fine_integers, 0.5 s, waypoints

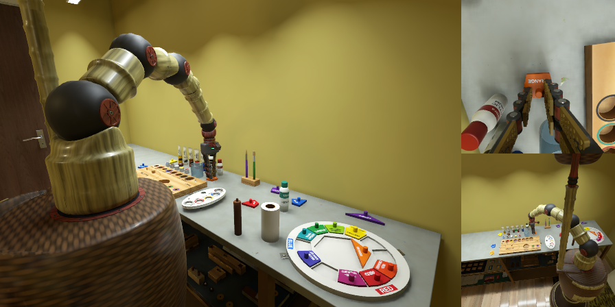R 591 508 31, 0 -1 -100, -100 -10 0, 20. Base. Camera 18 -541 446, 54 80 -25, 82 -56 -3
59086,50817,3104,23254,-21072,85,2046,0,0,0

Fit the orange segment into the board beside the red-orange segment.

59085,50810,3129,23256,-21076,85,26,0,3,-1
